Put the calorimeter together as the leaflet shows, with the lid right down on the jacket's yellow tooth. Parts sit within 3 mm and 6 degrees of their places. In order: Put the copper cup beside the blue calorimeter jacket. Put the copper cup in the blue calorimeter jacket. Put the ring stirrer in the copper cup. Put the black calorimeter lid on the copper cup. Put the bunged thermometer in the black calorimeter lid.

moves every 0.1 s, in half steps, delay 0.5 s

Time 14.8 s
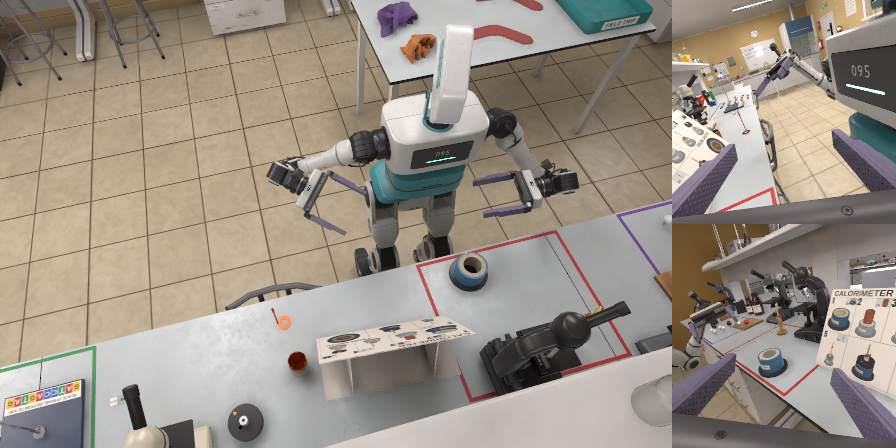C558 R509795444588526460453534419128e453836519 L606800460402519493496515599128e684847508

hold
R500504493 L504498495500498500500
R498508480 L509496488501492497500
R493516457497500499500 L519492473501484495500
R492528435493500500500 L529488459503478493500
R490534417493500500500 L538486447505472492500
R489538408494500501500 L542484442506468490500
R488540407494500501500 L544482441506466490500
R487538405493502500500 L545482443507466491500
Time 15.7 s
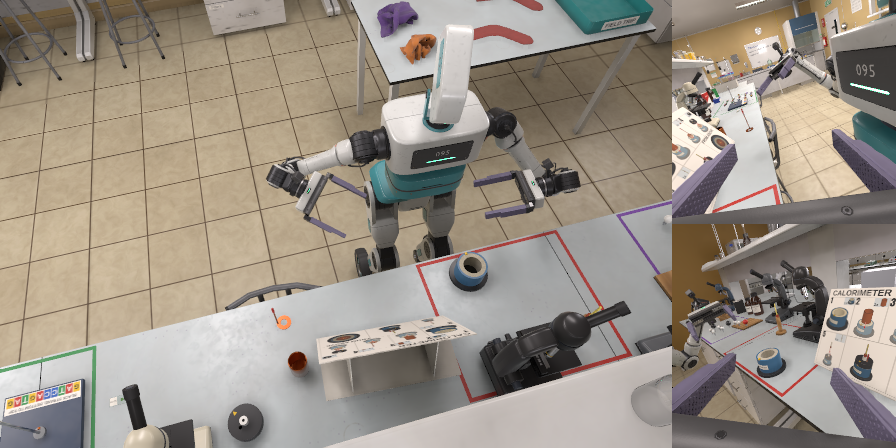C558 R509796441588525460453534418128e452835518 L607800458403521489493515599128e685847508

R487538405493502500500e486472457 L545484443508466493500
R487538405491502501497 L544484441509466492500
R480534405492504502500 L546484440509466492500
R470528404494508506492 L546484440509466492500
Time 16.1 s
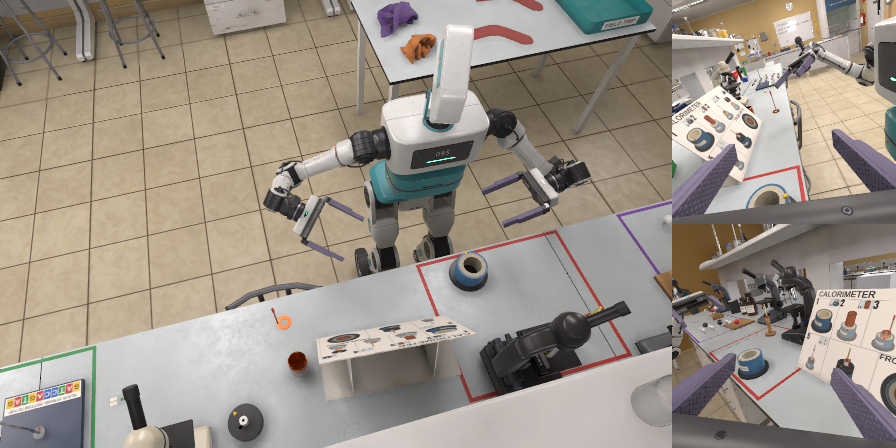C558 R507804423589524460454530416128e450833512 L616796446409528470473513595128e691840507

R460520405494512510500 L545486443509468492500e510464482
R449512407496516512493 L545486443508468493500
R438508409498520515500 L545488443509466495500
R430504414500524519497 L548488443510466494500
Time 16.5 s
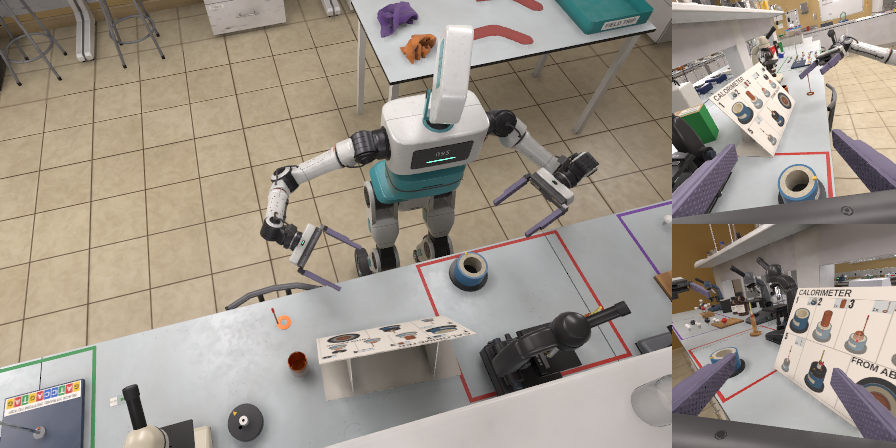C558 R504812403589521459454526415128e448827501 L626793434421536450450509586128e697832506

R424508420502526522500 L548488443511466496500
R423518422504524523500 L546488444510468497500
R425530426507522524500 L546490444510468497500
R429542428509522527500 L546490444512468497500
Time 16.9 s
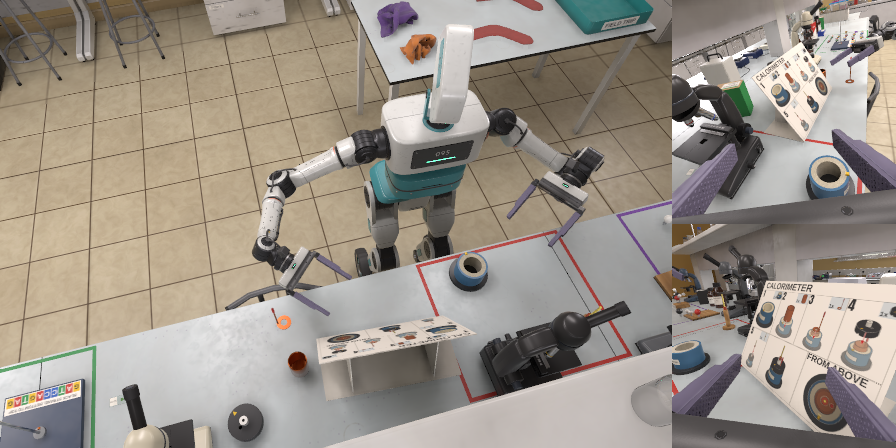C558 R495817382583526451446519418114e446817490 L635789421437544435431507572128e699823502

R431550436512520528500 L547490446511466498500
R435550441513518525500 L549490445511466498500
R448542452512516521500 L548490448511468498500
R464530468508512514500 L545490450510470501500
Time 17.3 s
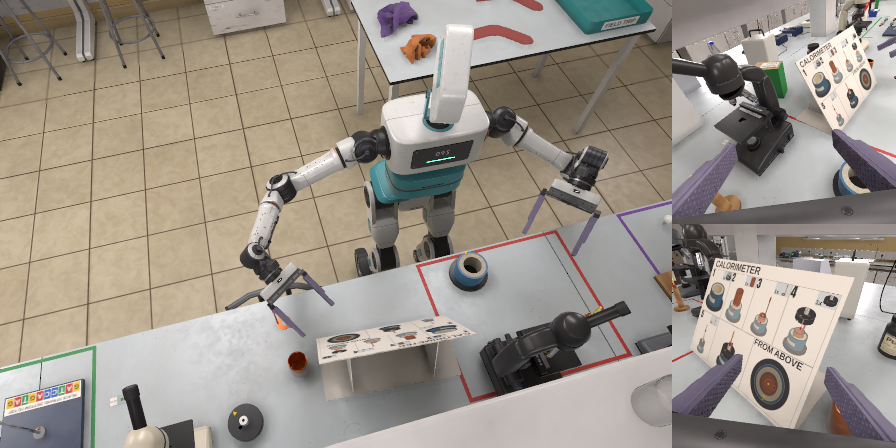C558 R479820366569540439431511429111e447810480 L646787409456551426415504553128e700814497

R480516482505508509500 L538492459507474500500
L526494473504482500500
L514496485503490501500
hold
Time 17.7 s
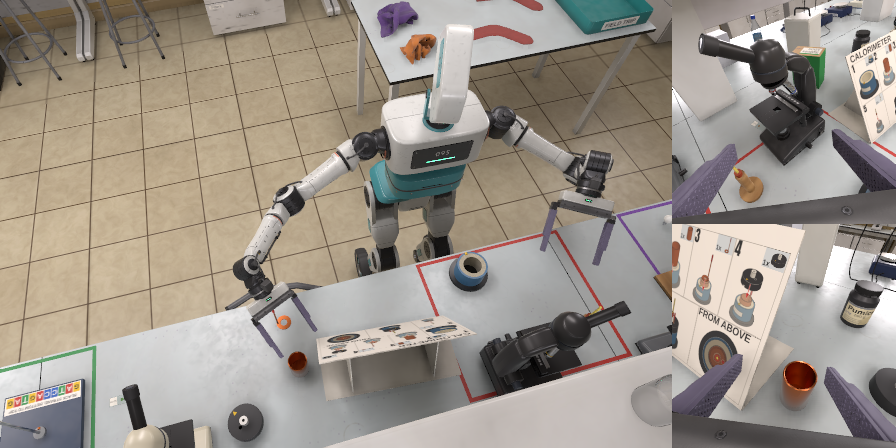C558 R464830352551557435421502439111e455809466 L656785396476559423405502531128e697806489

hold
hold
R505508492500500500490
R510518482500500500475
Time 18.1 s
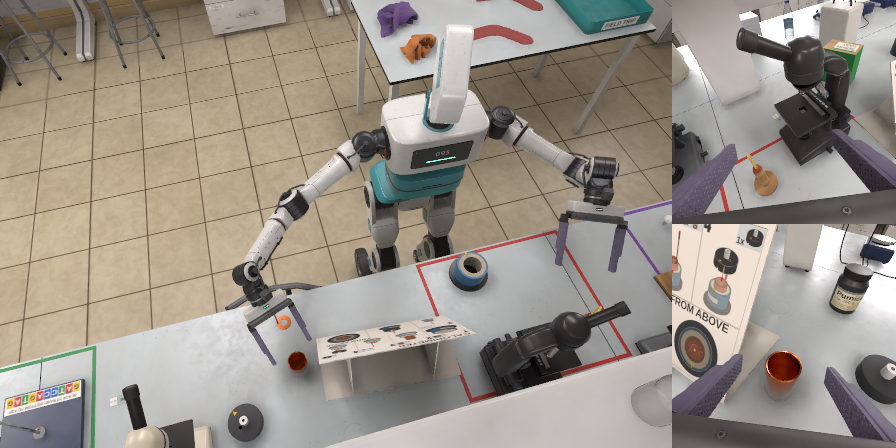C558 R461834349545561435418500443111e458807461 L663783389488563423401500515128e693799483

R519528473
R522534471499500498483
R516532476
R510524485
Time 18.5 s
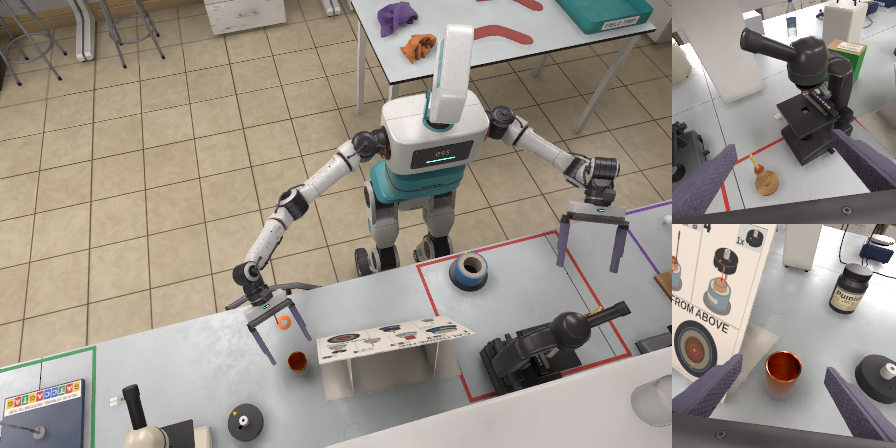C558 R461834349545561435418500443111e458807461 L664783388489563423401500514128e693799483

R505512492
hold
hold
R500500500500500500468
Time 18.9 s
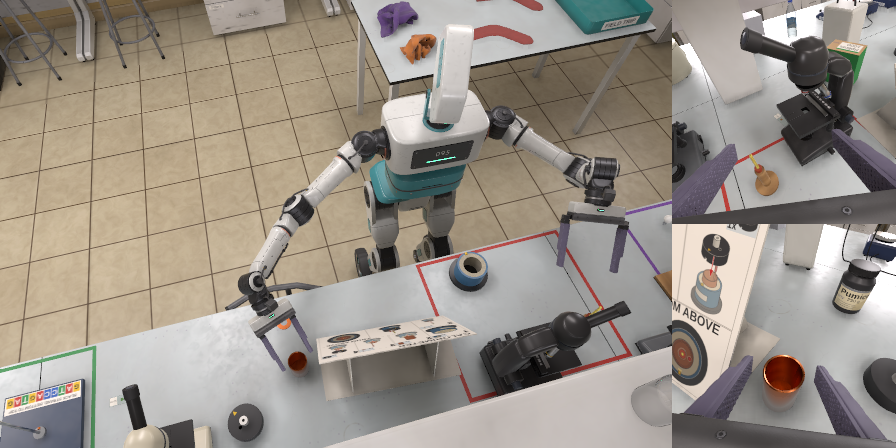C558 R464840344546561435418501443084e463808456 L664783388489563423401500514128e693799483

hold
hold
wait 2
R500500500500500500492
hold
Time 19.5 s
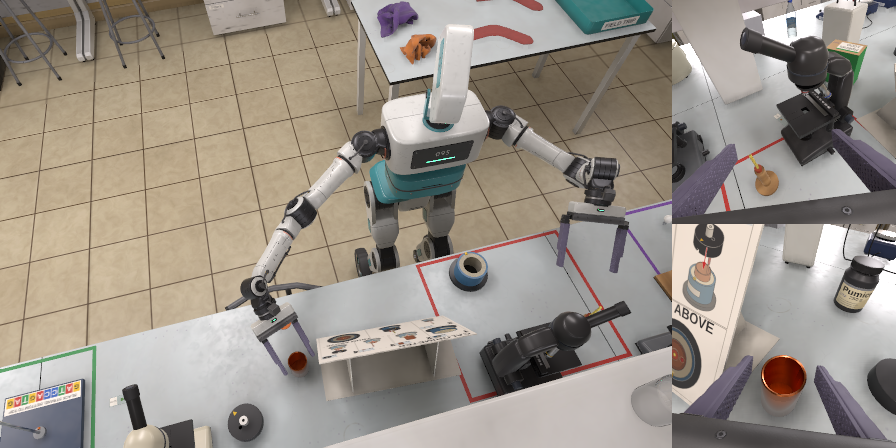C558 R465842342546561435418500443084e465809454 L664783388489563423401500514128e693799483

hold
R500486500
R495470503
R477456516498502501500
R457448530500506500500
R437448542500508500500
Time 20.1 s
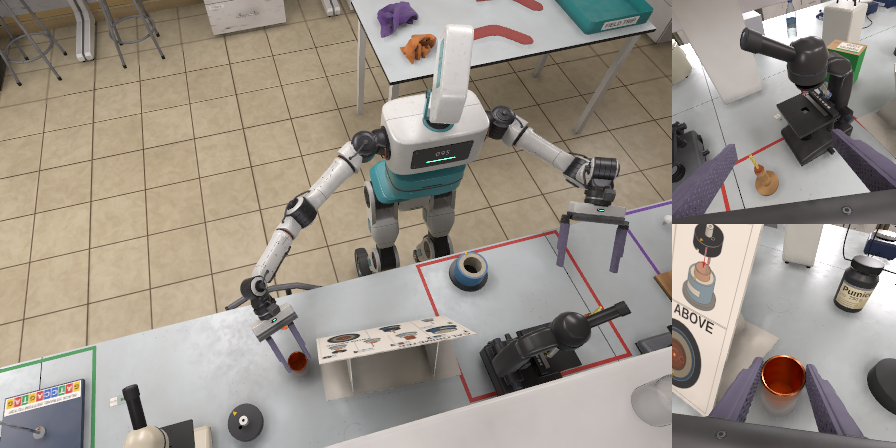C558 R465842342546561435418500443057e465809454 L664783388489563423401500514128e693799483

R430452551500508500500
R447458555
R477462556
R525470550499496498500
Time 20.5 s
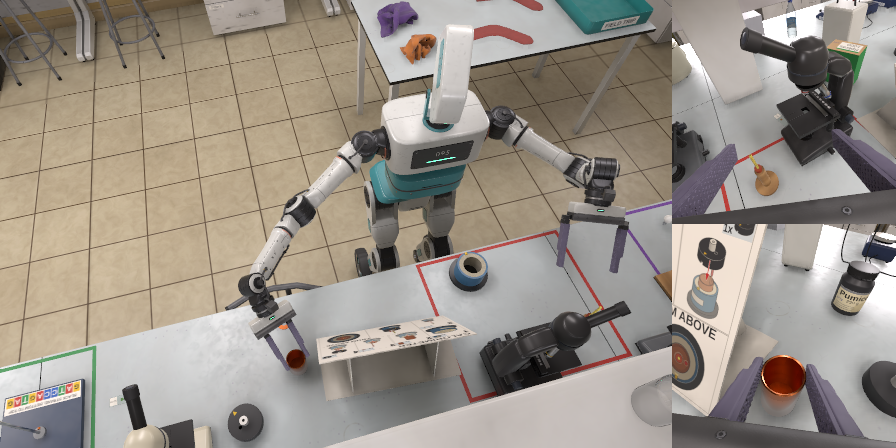C558 R463837343545561435418500443057e463807456 L664783388489563423401500514128e693799483

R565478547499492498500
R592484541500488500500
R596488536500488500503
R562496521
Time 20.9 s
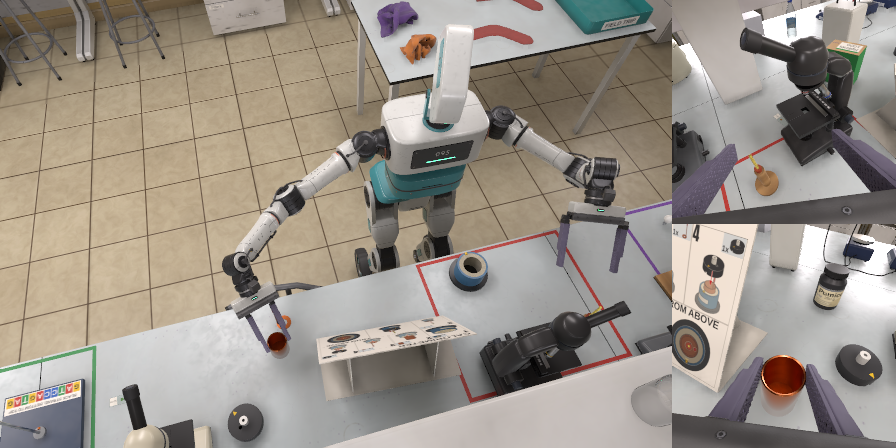C558 R450827354541561433415500448057e454804465 L663783388489563423401500514128e693799483

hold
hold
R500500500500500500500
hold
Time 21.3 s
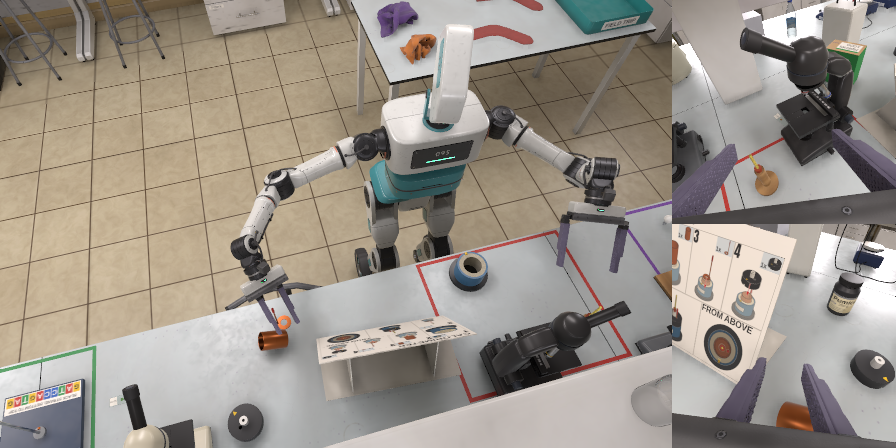C558 R462821364544561434417500444049e446802479 L663783388489563423401500514128e693799483

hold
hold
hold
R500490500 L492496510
